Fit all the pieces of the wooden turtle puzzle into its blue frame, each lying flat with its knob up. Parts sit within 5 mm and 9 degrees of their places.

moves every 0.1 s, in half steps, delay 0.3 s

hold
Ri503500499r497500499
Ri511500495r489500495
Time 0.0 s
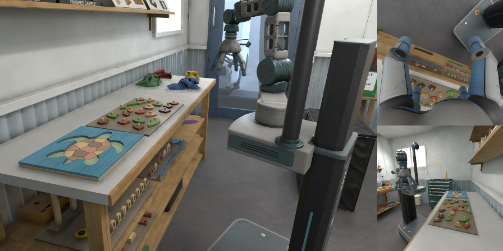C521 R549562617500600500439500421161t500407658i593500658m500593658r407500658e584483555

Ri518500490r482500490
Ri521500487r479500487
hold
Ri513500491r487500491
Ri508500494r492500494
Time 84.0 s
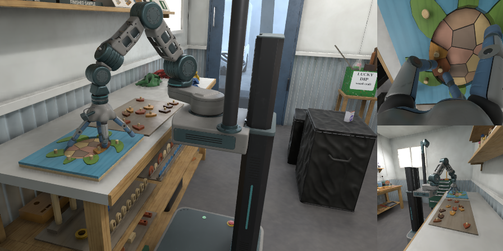C521 R416613501499600501454498589025t500478657i619500642m500522657r382500643e457498535

R504486568500478498500r499500499e523490549
R505492590500470498500
R507496604500464500500
R507498610500462500500
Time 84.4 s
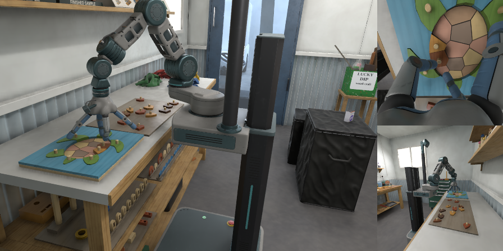C521 R416608506498600501449498586026t500478657i624500638m500522657r377500639e460495540

R505500612500462500500
R505500612500462500500
R507500610502462498500
R507500610502464498500
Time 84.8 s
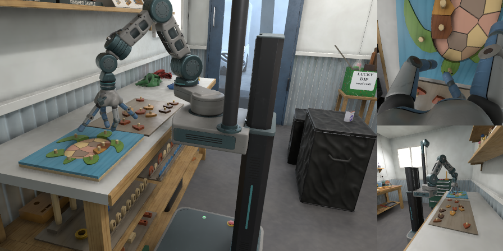C521 R418607527499600500429499570026t500478657i624500638m500522657r376500638e466493552

R505500612502464500500
R505500612500462500500
R507500610500462500500
R507500610502462500500
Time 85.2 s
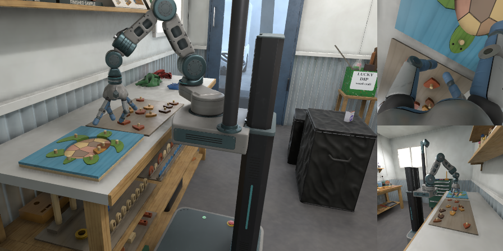C521 R419607551499600500412499548026t500478657i624500638m500522657r376500638e470492564

R507500610502462500500e513510546
R505500610502462500500e513516548
R507500610500462500500
R507500610500462500500
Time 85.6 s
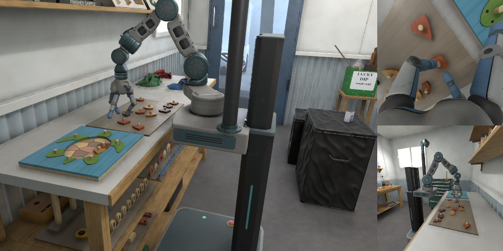C521 R420607576499600499402499521026t500478657i624500638m500522657r376500638e473492574

R505500610502462500500
R505500610502462500500
R507500610502462500500
R507500610502462500500
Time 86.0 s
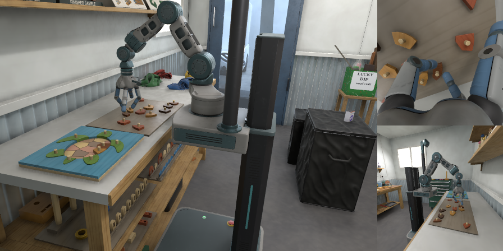C521 R422607599499600499400499493026t500478657i624500638m500522657r376500638e476496585

R505500610502462500500
R505500610502464500500
R505500610502464500500
R507500610502462500500
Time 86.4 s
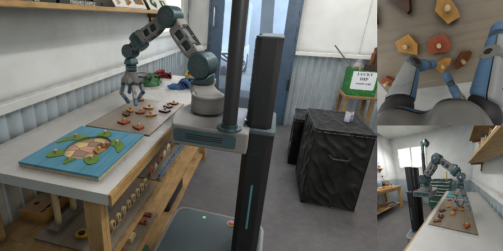C521 R423607623500600499406499465026t500478657i624500638m500522657r376500638e475500596

R505500608502462500500e497550552
R505500604502464500500
R505502594502468500500
R502502574502474502500
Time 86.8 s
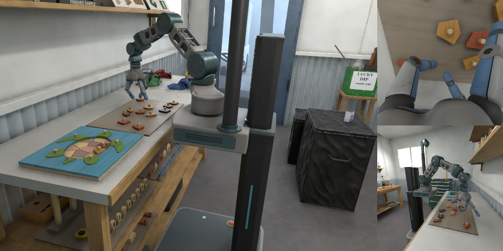C521 R425607647500600499420500440026t500478657i624500638m500522657r376500638e474508607

R502504554502482502500
R503508534502490500500
R500512518502494500500
R498514506
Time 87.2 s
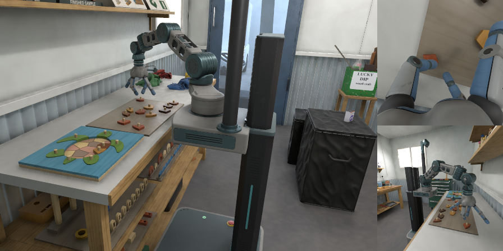C521 R426607667500600499436499423026t500478657i624500638m500522657r376500638e472519618

R500516502
hold
hold
R500500500
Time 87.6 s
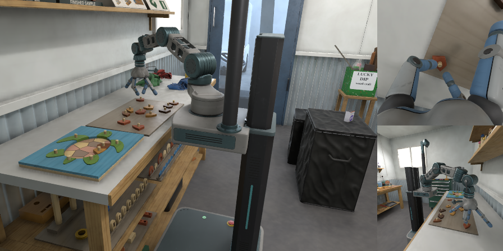C521 R426610672500600500441500419026t500478657i624500638m500522657r376500638e471523620

hold
R500500500
hold
hold
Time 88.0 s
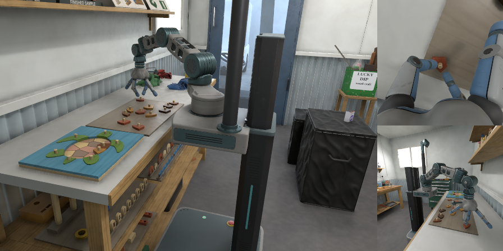C521 R426611672500600500441500419026t500478657i624500638m500522657r376500638e471524620

hold
R502500498
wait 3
R498514500t500504500m500495500
R498528500
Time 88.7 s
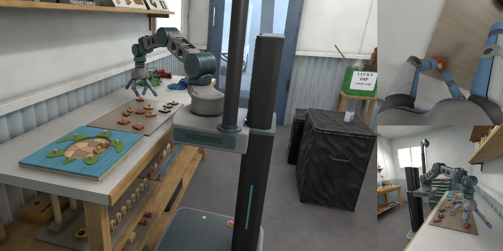C521 R426611672500600500441500419026t500478657i624500638m500522657r376500638e471523620

R500524500t500504500m500495500
R500512500t500504500m500495500
Rt500504500m500496500
R500500500t500501500m500499499
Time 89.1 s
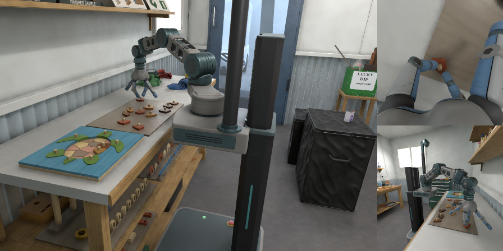C521 R426614672500600500441500419020t500481657i624500638m500519658r376500638e470525621

Rt500507497i498500502m500488494r503500502
R502496500t500515492i495500504m500477486r507500506
R500486500t500521487i493500506m500469479
R500474498t500521486i493500506m500469478r507500505
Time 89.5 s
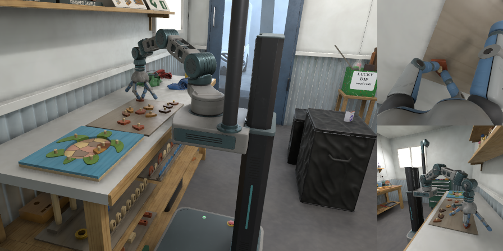C521 R426616672500600500441500419012t500484657i624500638m500515657r376500638e470525621

R498464490500502500500t500520487i493500505m500470479r507500505
R499460478500506500500t500517490i493500505m500473482r507500505
R497466456500514500500t500511494i493500505m500481488r507500505
R496476432500522500500t500507496i493500505m500486492r507500505
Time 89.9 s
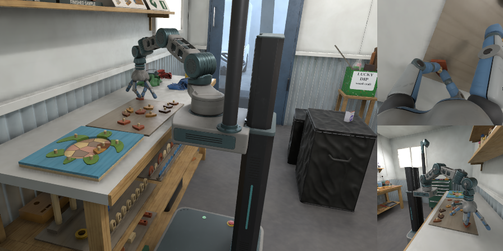C521 R426613672500600500441500419005t500487656i618500643m500512656r383500644e471524620

R495486410498528498500t500510495i493500505m500482490r507500504e513452454
R493492396498532498500t500513493i493500504m500479487r507500504e515454448
R493496390498534500500t500516491m500475484r508500504
R493498388498534500500t500518489m500472481r507500504
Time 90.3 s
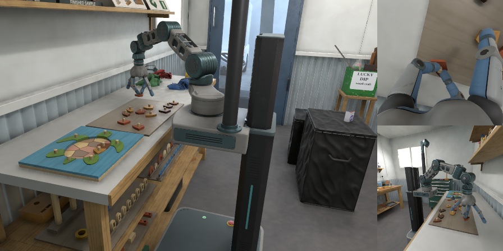C521 R425605661500600501431500428007t500486656i609500650m500512656r392500650e474512612

R493500388498534500500t500520487i496500502m500470478r506500503
R493500388500534500500t500521487i495500502m500469477
R493498388500534500500m500469478
R493498388498534500500i496500502m500469477
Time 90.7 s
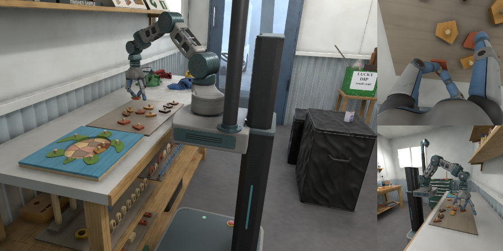C521 R424605640500600500417500445006t500487656i603500653m500511656r399500654e475505603

R493500390498534500500
R491500390498534500500
R493500388498534500500e499486454
R493500388498534498500e499492456
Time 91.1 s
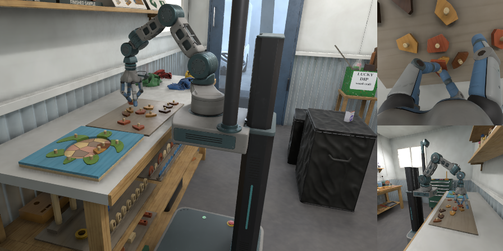C521 R423605616500600501405500468005t500487655i599500655m500511656r402500656e476497591

R493500390498534498500
R491500390498534500500
R493500388498534500500
R495500388498536500500
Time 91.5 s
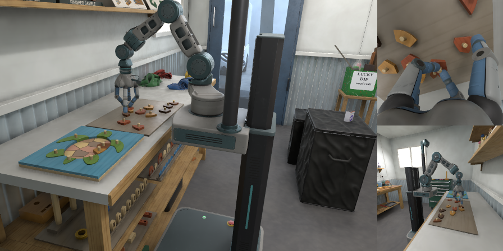C521 R421605592500600501400500493005t500487655i598500656m500511656r402500656e476494581

R493500390500536500500
R491500390500534500500
R493500388498534500500
R495498388498534500500
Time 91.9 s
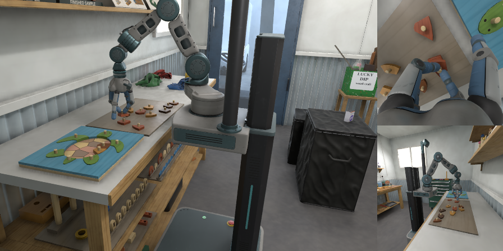C521 R419605565500600500402500522005t500487655i597500656m500511656r402500656e473492568

R493498390500534500500
R493500390500534500500
R493502396498534500500
R495502406498530500500e479514455
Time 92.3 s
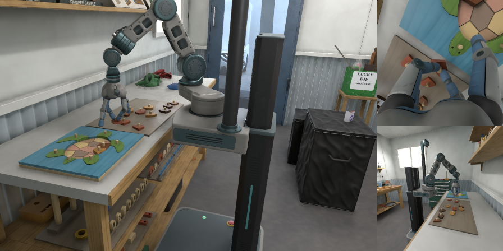C521 R418605543500600500410500543005t500487655i597500656m500511656r402500656e469492560

R496502426500524500500e483514462
R498504446500518500500e489508472
R497510466498510502500
R497518482
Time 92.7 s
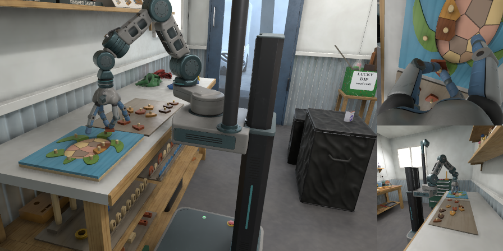C521 R417605519501600500424500565005t500487655i597500656m500511656r402500656e463494547

R500520494498502500500t500518489i499500500m500471479
R500520498t500512493i498500501m500479486r502500501
R500514502500500500500t500507497i497500501m500486492r503500501
Ri499500500r502500501
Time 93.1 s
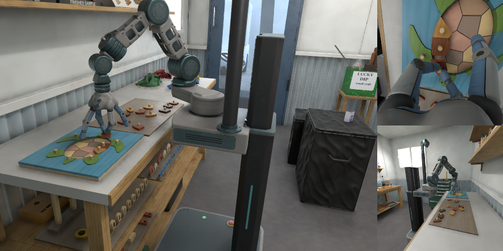C521 R416607513500600500429500570005t500487655i597500656m500511656r402500656e461495544

Rt500509496m500485492r500500501
Ri502500499m500486492r499500500
hold
hold
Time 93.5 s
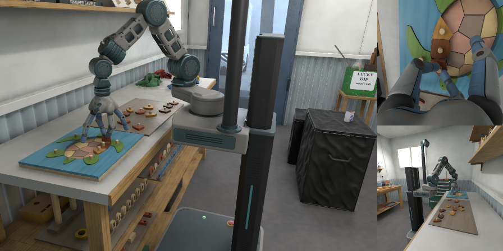C521 R416610512500600500429500571007t500486656i595500657m500511656r405500656e460496543

Rt500508496m500487493r499500499
R498500500
Rm500488493
hold
Rt500507496
hold
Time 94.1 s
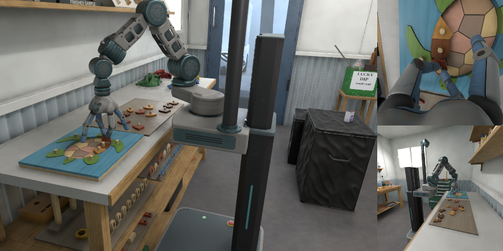C521 R416610512500600500429500571007t500486656i597500656m500512656r403500656e460496543

R500502500
R498504500500498498500
R496506502498498498500t500509496m500487492
R498506502
R500506500m500486492
R502510498
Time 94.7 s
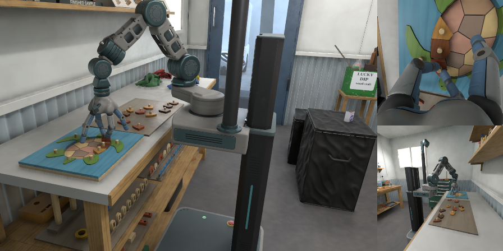C521 R415611512501600500429501570007t500486656i597500656m500512656r403500656e459497543

R500512498
R502512500
R502510500500502500500
R502508500
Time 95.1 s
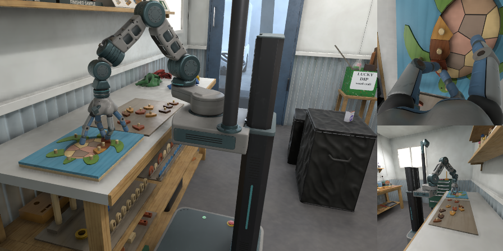C521 R415613512501600499429501570007t500486656i597500656m500512656r403500656e458498543

R500506500t500508496m500487493
hold
hold
Rt500507497m500489494
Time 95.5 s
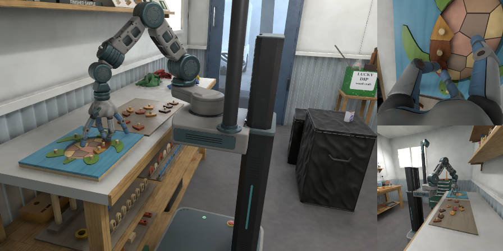C521 R416615512501600499429501571007t500486656i597500656m500512656r403500656e457499542

Rt500502499m500496498
Rt500499500m500501500
Rt500497500m500503500
Rt500495500m500505500
Rt500493500i513500493m500509500r488500493
Rt500495501i515500492m500508501r485500492
Ri519500489r481500488
R500496500t500499501i517500488r484500489
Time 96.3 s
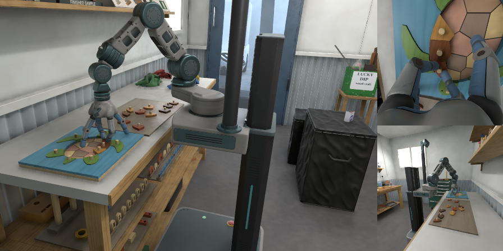C521 R416615512501600499429501571014t500482656i597500656m500515656r403500656e457499542

R500486500i513500490m500501501r487500490
R502474502t500499500i508500493r493500494
R504468510500504500500r495500496
R507466522500512500500i502500498
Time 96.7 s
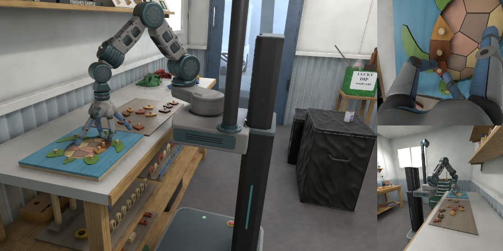C521 R416614512501600499429501571025t500478658i620500642m500522657r381500642e458498542

R517472546500524500500
R528480571502534500500
R535488593502544500500
R541494607500552500500
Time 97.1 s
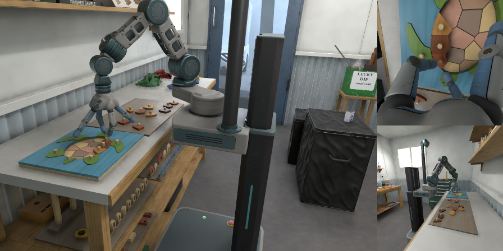C521 R417607516501600499434501575026t500477657i623500639m500522658r376500638e461495545

R543498615500556500500
R543498617500556500500
R541500615500554498500
R543500615502554498500
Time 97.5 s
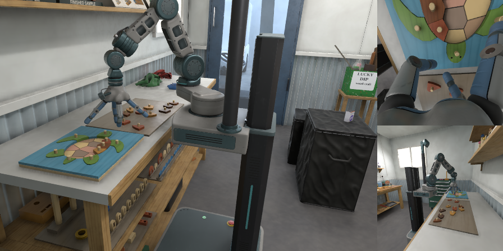C521 R425605536500600499463501593026t500477657i624500638m500522658r376500638e471490557

R543500615502556500500
R543500615502556500500e549498543
R543500615502556498500e543502541
R543500613500554498500
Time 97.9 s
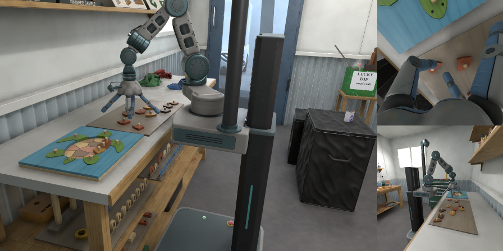C521 R435605565499600499509501600026t500477657i624500638m500522658r376500638e484487571

R539500607500552500500
R535500599502546500500
R530502579502538500500
R522508557502528500500
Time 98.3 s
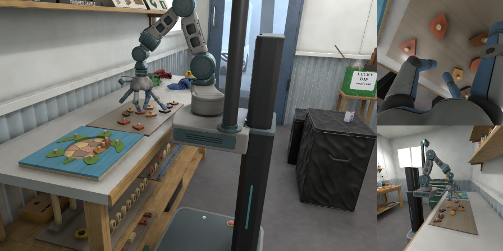C521 R443605586500600499544501590026t500477657i624500638m500522658r376500638e491488578

R513514534502516500500
R505518518500508500500
R502522508500504500500
R500524502
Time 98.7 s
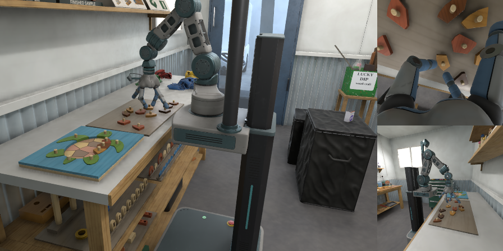C521 R449606602500600500566500575026t500477657i624500638m500522658r376500638e495488583

R500516498
hold
hold
hold
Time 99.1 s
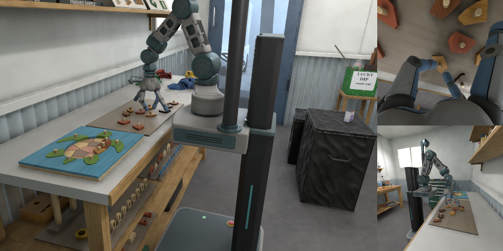C521 R449611603500600500568500574026t500477657i624500638m500522658r376500638e492490586

R500514500t500505500m500495500
R500526500
R500522500t500505500m500495500
R500510500t500505500m500495500
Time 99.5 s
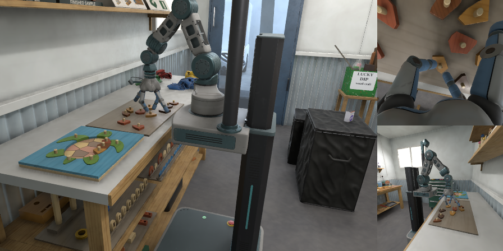C521 R449611603500600500567500574026t500477657i624500638m500522658r376500638e492490586

R500504498t500501500m500499500
Rt500508496i498500502m500488494r501500501
Rt500501499i501500500m500498499r501500500
Rt500510495i497500503m500485492r502500502
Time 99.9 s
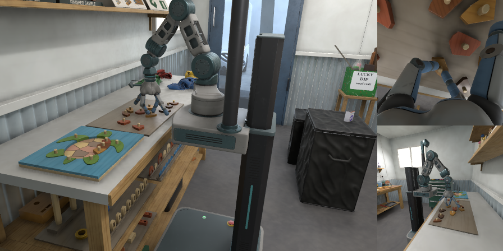C521 R450615603500600500567500574014t500484657i624500638m500516658r376500638e489491587

Rt500518489i495500504m500473482r505500504
R500498500t500526483i493500506m500462470r507500506
R500486500t500524484i493500506m500464472
R500472500t500523485i493500505r507500505
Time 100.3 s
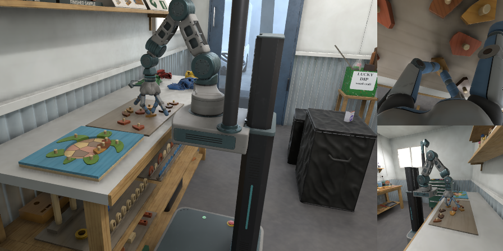C521 R449616603500600500567500574007t500487656i623500639m500513656r377500639e488492587

R496458494500494498500i493500505m500465473r507500505
R492452484500486498500t500522486i493500505m500466474r507500505
R483458466500472500500i493500505r507500505
R475470449500458500500i493500505r507500505
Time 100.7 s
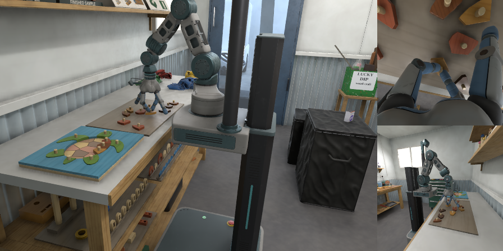C521 R449611603500600500567500574005t500488655i614500646m500512656r385500645e491490586

R466484433500446500500i495500503m500467474r507500504
R458492423500436500500t500521486i499500500r506500504
R456496417500432498500i502500499r504500502
R456498417500430500500i499500500r504500502e469506475
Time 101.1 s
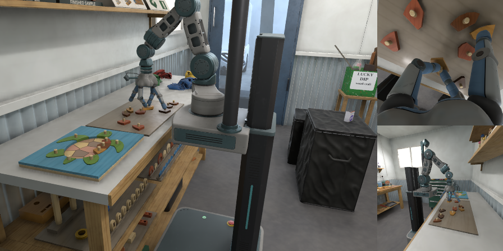C521 R445603594500600500547500588005t500488655i606500652m500512656r393500651e495487581

R456500417498432500500t500522486i497500502m500466474r501500500e467506475
R460500419498432500500i499500501m500466473r502500501e467508475
R458500417500432500500i498500501r503500501
R458500417500432500500i500500499
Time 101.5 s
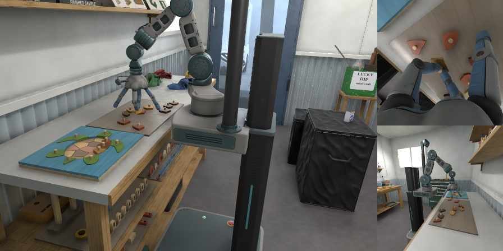C521 R436603577500600500497500600005t500488655i606500652m500512656r399500654e489487575

R456500417498432500500i502500499
R456500419498432502500i499500500r502500501
R458500419500432502500i496500502m500466474
R458500417500430500500i499500500
